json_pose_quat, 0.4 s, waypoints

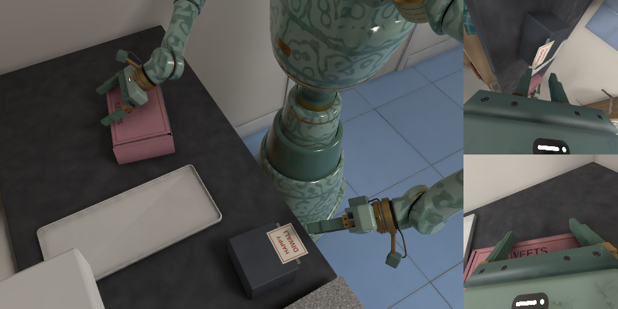R 614 -130 77, 87 -14 -47, -17 -99 -1, 109. L 317 440 116, 78 -42 -45, 55 13 83, 34. Base. Camera 640 691 880, -26 -53 -81, -90 44 0
{"right": {"position": [0.614, -0.130, 0.077], "rotation": [0.039, 0.853, -0.073, 0.515], "gripper": 0.109}, "left": {"position": [0.317, 0.440, 0.116], "rotation": [0.491, 0.636, 0.568, 0.178], "gripper": 0.034}, "base": [0.000, 0.000, 0.000]}

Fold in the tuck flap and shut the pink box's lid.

{"right": {"position": [0.614, -0.130, 0.073], "rotation": [0.042, 0.853, -0.069, 0.515], "gripper": 0.110}, "left": {"position": [0.301, 0.483, 0.114], "rotation": [0.491, 0.680, 0.502, 0.211]}}
